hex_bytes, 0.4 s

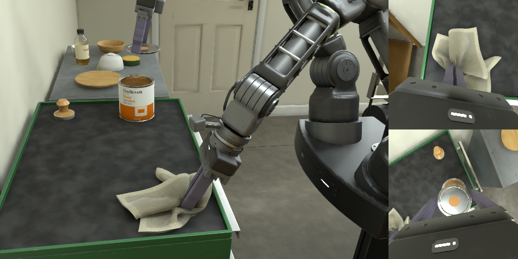R -143 302 1134, -21 98 1, 5 0 100, 102. L 12 505 673, -44 90 -4, -8 1 100, 5. Camera 1489, 2 45 89, 100 -5 0

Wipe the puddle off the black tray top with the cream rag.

8048117FE7FF800803294A839449237FF800802FFF
